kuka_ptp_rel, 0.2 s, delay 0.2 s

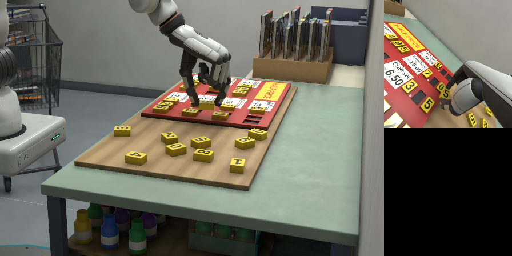R joints 0 4 112 8 32 -32, 642 55 938, 3 1 -100, 98 21 3, 18, tips 21 39 177, 21 94 178, 9 63 91, -15 60 81, -31 59 74. Torso joints 396. Base. Camera 950 -1244 1319, -24 91 -33, 96 26 2

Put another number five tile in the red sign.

PTP_REL {A1 -3.58, A2 1.89, A3 -1.73, A4 -11.99, A5 0.19, A6 17.16}
GRIP(2.6)
